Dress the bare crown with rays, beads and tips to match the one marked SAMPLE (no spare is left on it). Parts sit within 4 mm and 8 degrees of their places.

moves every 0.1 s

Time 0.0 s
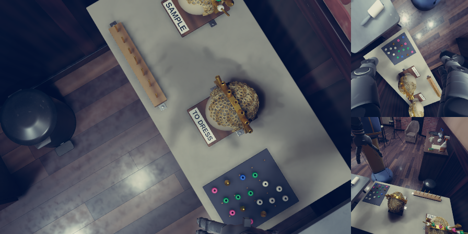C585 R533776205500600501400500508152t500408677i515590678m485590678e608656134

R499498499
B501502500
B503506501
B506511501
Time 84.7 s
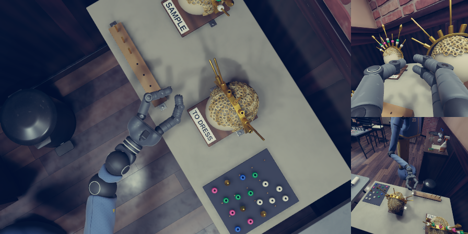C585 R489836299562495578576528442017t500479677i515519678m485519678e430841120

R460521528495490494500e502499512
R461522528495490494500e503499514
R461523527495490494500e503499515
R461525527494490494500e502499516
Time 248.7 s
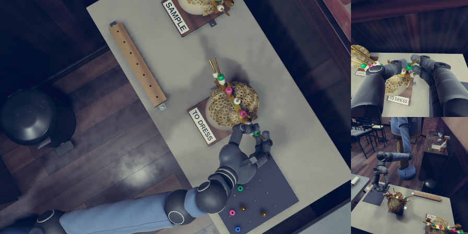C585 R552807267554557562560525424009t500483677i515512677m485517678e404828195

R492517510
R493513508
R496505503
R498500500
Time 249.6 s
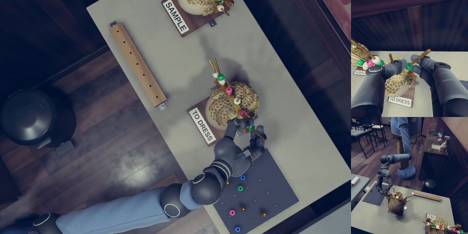C585 R550813271554557562560525424009t500483676i515512677m485518678e401830193

Rt500498500i500503500m500502500
Rt500496500i500504500m500503500
Rt500495500i500505500m500504500
Rt500495500i500507501
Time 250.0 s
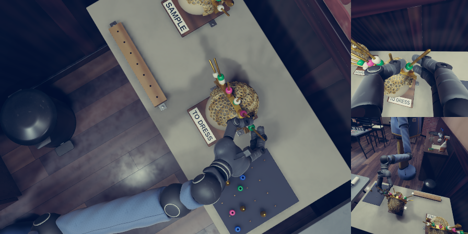C585 R550813271554557562560525424016t500479677i515516677m485521679e401830193

Ri500506501
hold
hold
Ri500502500
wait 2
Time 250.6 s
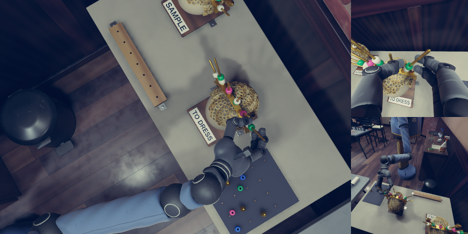C585 R550813271554557562560525424024t500476677i515522678m485523679e401830193

R492496488t500499500i500501500m500501499
R484494477
R479492469m500501500
R477491467499500499500i500501500
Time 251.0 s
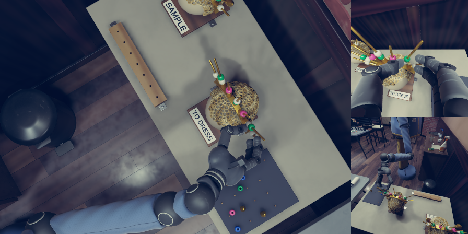C585 R546812265554557562560525424025t500475677i515523678m485523678e394831194

R476489463496499498500
R476488458494498496500
R475488454492498495500
R475491453489497493500
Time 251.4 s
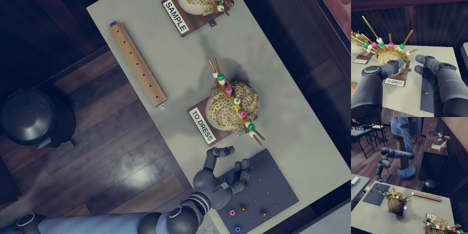C585 R535808247557558559563516424026t500475677i515524678m485524678e386835190

R480504455487497492500
R486520460486496491500
R495536471487496491500e498526433
R502545484488496492500e500521437
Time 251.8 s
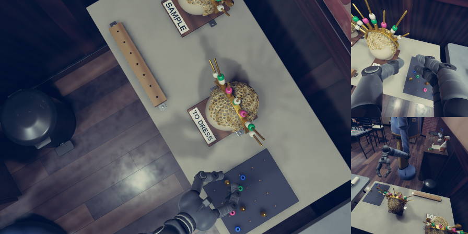C585 R529815231561561550567494426026t500475677i515524678m485524678e385846165

R507550494490497493500e507516438
R510551498491498493500e515513436
R511552498491498493500e517508442
R511552499491497494500e515504453
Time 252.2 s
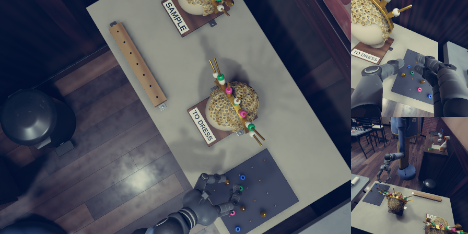C585 R533834230565562544568479430026t500475677i515524678m485524678e389852139

R508548500493498495500
R505545500495498496500
R502535500
R500524500
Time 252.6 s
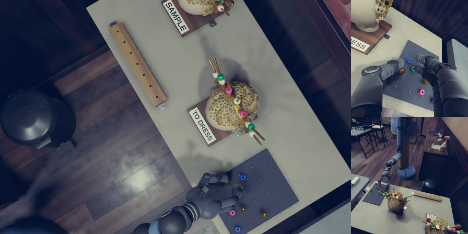C585 R537856230568562540568467435026t500475677i515524678m485524678e391853128

R499512500
R499504499
hold
hold
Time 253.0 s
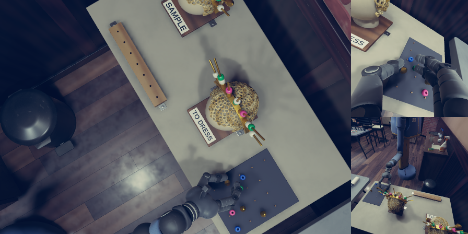C585 R537860230568561541568468435026t500475677i515524678m485524678e390853128

hold
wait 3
R499507499
R499515500e501500496
R498517500e501500495
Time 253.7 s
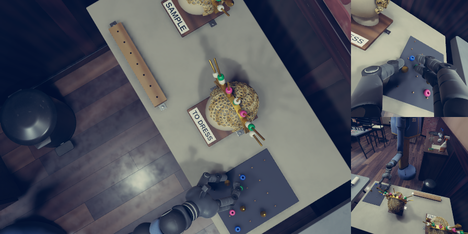C585 R537863230568562540569468435026t500475677i515524678m485524678e389853128

R499512499e500500498
R498510499e499500500
R499509499e500500501
R499505499e501500501
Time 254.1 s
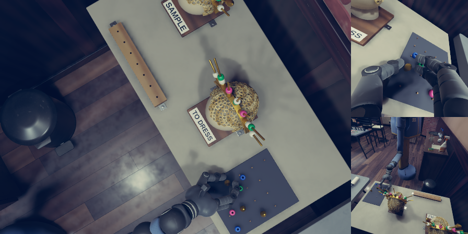C585 R536869230568562540568468435026t500475677i515524678m485524678e388853126

Re501500502
hold
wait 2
Rt500504500i500496500m500495500
Rt500505500m500494500
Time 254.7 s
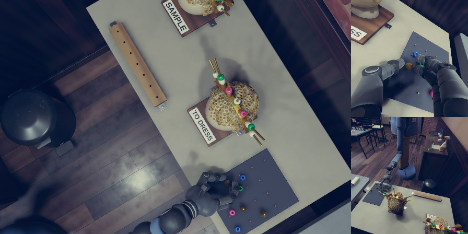C585 R536869230568562540568468435022t500477677i515522678m485522678e388853126

Rt500505500i500496500m500494500
Rt500505500i500495500m500494500
Rt500504500
Rt500501500i500499500m500499499
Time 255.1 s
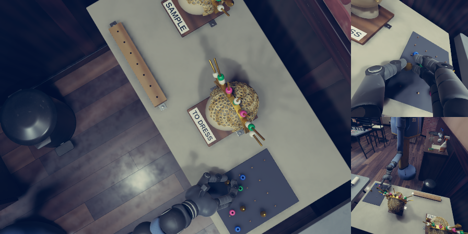C585 R536869230568562540568468435013t500481677i515517678m485517679e388853126

Rt500504498i500499499m500496498
Rt500508496i500496498m500492497
R499496499t500511495i500493497m500490496
R499486499
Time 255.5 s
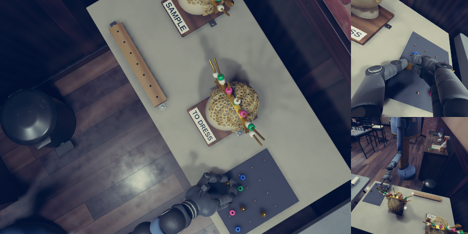C585 R536869230568562540569468435009t500484675i515513676m485517678e388853126

R500473500t500509497m500489496
R501459503502501501500
R501450506504502503500
R501448509507502505500i500499500m500488496
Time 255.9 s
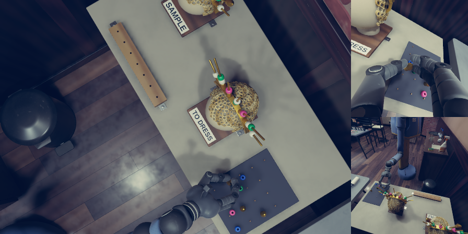C585 R537852232567562542568472432007t500484676i515511675m485517678e390852131

R502448511509502507500
R503449513510503507500
R503448513510503507500
R503449513510503507500
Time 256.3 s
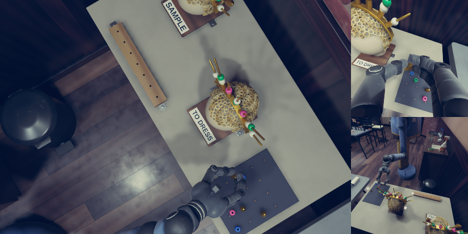C585 R538833237563562548568487428007t500484676i515510675m485517678e389849155

R503448513511503508500
R503447513511503508500
R503448513510503507500
R503448512510503507500
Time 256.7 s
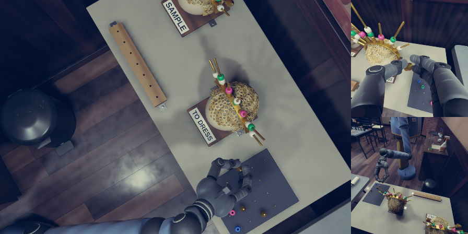C585 R540810243558560556565508424007t500484676i515510675m485517678e390838183

R503448512510503507500
R502453511509503507500
R502458509508503506500
R502468507506502504500
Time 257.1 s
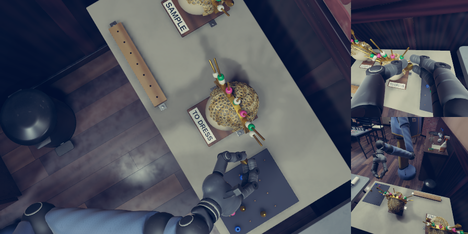C585 R541792248554557561560524424007t500484676i515510675m485517678e395826201

R501478505504501503500
R500487502
hold
hold
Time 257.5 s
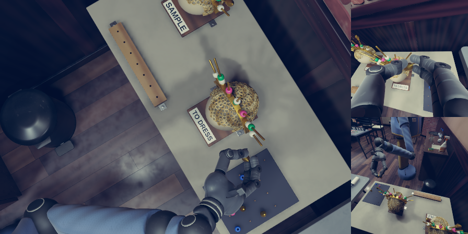C585 R541788249554557562559527424007t500484676i515510675m485517678e398823204

hold
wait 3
R511499504499499500500
R523501511497499500500
R532502515495498500500
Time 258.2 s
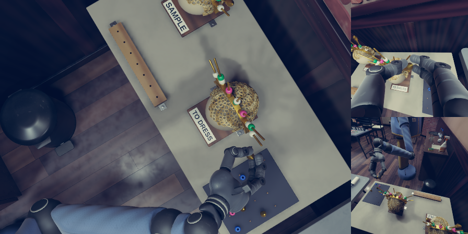C585 R546788251553558561560525424007t500484676i515510675m485517678e403823203

R532502515494498500500m500487495
R525501513495498500500
R514503510
R505501506499499499500
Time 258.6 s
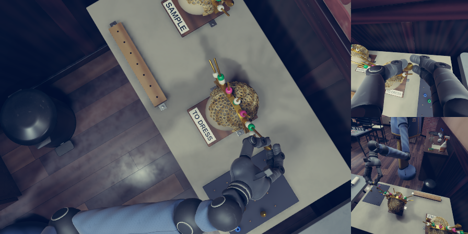C585 R557791257551563558562520424007t500484676i515510675m485517678e416822198

hold
hold
hold
hold
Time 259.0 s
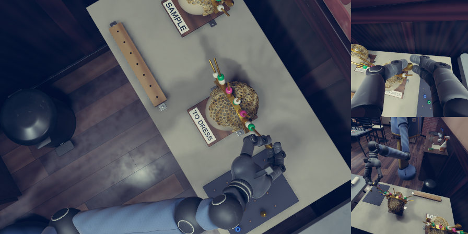C585 R557791258552563558562519424007t500484676i515510675m485517678e416822197

R499499500
R499500501
R498500501
R498500500
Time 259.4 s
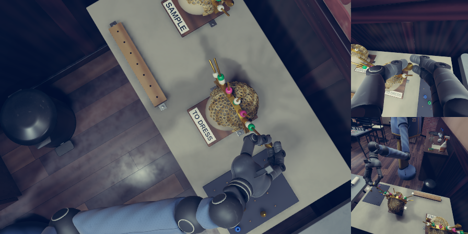C585 R557792258552563558562519424007t500484676i515510675m485517678e416822197

R498500500
hold
R498499500
R498499500
